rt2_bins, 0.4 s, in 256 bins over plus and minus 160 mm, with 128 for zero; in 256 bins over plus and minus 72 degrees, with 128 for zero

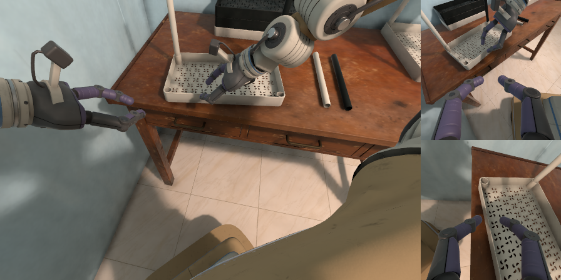R 465 -261 58, 63 29 -72, 61 -76 22, 32, tips 0 -25 146, 0 24 147. L 418 -62 137, 13 -80 -59, -99 -13 -5, 26, tips 0 21 146, 0 -21 147. Camera 116 -41 402, 48 -32 -82, -55 -83 0

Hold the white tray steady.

0 101 62 145 136 133 94 189 128 128 128 128 128 128 131 118 127 127 126 127 203 128 128 128 128 128 128
